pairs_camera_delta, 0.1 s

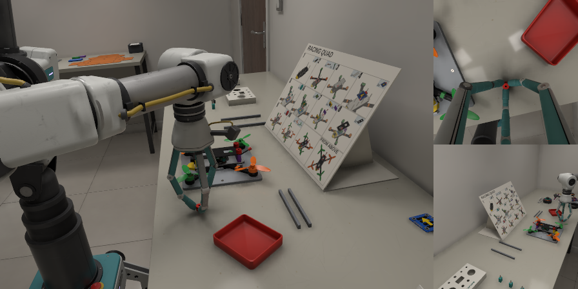R -37 131 696, 7 90 42, -63 37 -69, 10, tips 0 -10 199, 9 6 199, -11 6 199. Base. Camera 428, -8 -90 -42

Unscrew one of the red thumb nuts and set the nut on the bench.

position x=+0 y=+5 z=+3 rotation rx=+0.0 ry=+0.7 rz=+0.2 grip=-10 thumb thumb_x=+0 thumb_y=+8 thumb_z=-2 index index_x=-10 index_y=-6 index_z=-4 middle middle_x=+12 middle_y=-7 middle_z=-4 | base forward=+0 left=+0 turn_left=+0.0
